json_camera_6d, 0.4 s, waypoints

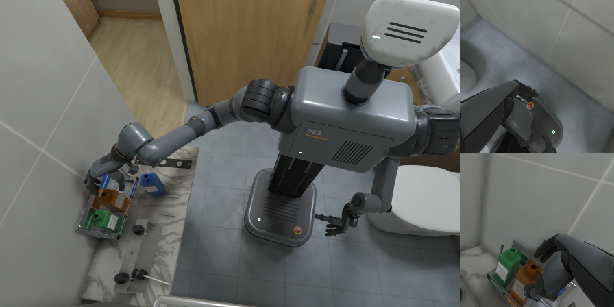R -392 113 744, -14 74 66, -97 4 -25, 56, tips 17 10 124, 27 83 125, 6 83 125, -16 83 121. L 405 311 1006, -75 22 62, -55 -72 -42, 96, tips 17 13 122, 29 -106 123, 6 -107 125, -18 -107 121. Base. Camera 1700, -2 -48 -87
{"right": {"position": [-0.392, 0.113, 0.744], "rotation": [0.212, 0.675, -0.707, -0.967, 0.042, -0.250], "gripper": 0.056, "thumb": [0.017, 0.010, 0.124], "index": [0.027, 0.083, 0.125], "middle": [0.006, 0.083, 0.125], "ring": [-0.016, 0.083, 0.121]}, "left": {"position": [0.405, 0.311, 1.006], "rotation": [-0.354, 0.659, -0.664, -0.554, -0.720, -0.419], "gripper": 0.096, "thumb": [0.017, 0.013, 0.122], "index": [0.029, -0.106, 0.123], "middle": [0.006, -0.107, 0.125], "ring": [-0.018, -0.107, 0.121]}, "base": [0.000, 0.000, 0.000]}

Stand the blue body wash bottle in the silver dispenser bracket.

{"right": {"position": [-0.355, 0.081, 0.744], "rotation": [0.651, 0.466, -0.599, -0.758, 0.439, -0.482], "gripper": 0.059, "thumb": [0.017, 0.009, 0.124], "index": [0.027, 0.084, 0.125], "middle": [0.006, 0.085, 0.125], "ring": [-0.016, 0.085, 0.121]}, "left": {"position": [0.405, 0.311, 1.006], "rotation": [-0.354, 0.659, -0.664, -0.554, -0.720, -0.419], "gripper": 0.096, "thumb": [0.017, 0.013, 0.122], "index": [0.029, -0.106, 0.124], "middle": [0.006, -0.107, 0.125], "ring": [-0.018, -0.107, 0.121]}, "base": [0.000, 0.000, 0.000]}
